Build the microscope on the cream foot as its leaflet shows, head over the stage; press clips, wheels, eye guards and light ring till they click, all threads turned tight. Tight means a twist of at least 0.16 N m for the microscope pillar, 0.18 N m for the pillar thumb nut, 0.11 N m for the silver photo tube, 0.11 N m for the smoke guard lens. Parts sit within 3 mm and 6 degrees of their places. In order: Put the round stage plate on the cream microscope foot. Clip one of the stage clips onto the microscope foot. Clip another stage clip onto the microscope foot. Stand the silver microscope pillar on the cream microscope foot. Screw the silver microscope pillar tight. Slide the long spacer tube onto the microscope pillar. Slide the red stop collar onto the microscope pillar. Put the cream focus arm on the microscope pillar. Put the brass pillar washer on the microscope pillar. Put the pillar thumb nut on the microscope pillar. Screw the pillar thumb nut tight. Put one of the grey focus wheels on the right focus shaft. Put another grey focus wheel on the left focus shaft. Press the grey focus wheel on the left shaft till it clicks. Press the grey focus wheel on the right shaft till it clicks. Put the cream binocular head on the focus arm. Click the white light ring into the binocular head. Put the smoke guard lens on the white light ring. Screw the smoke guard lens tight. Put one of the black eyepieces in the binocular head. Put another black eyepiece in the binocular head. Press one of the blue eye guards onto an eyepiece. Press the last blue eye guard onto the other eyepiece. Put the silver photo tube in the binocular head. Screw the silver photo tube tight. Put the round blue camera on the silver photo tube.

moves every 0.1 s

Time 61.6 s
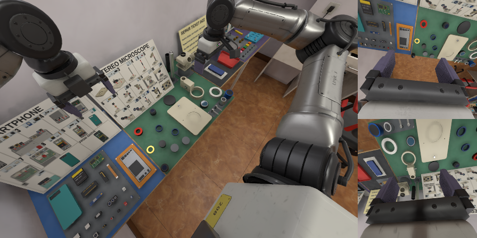C563 R528586358500600500433500426094e606552339 L440571301500600500567500574094e412539225

hold
L499498497
L497495492500501499500
L493490482501503497500
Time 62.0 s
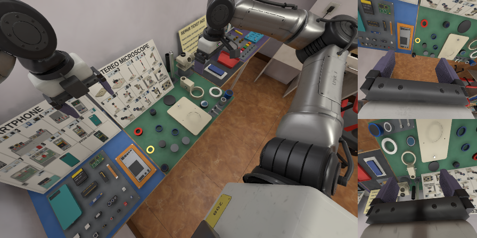C563 R528586358500600500433500426094e606552339 L439569299501600500568499573094e411538224

L489486472503507494500
L487484462504511490500
L487483456505515485500
L489484455505515485500
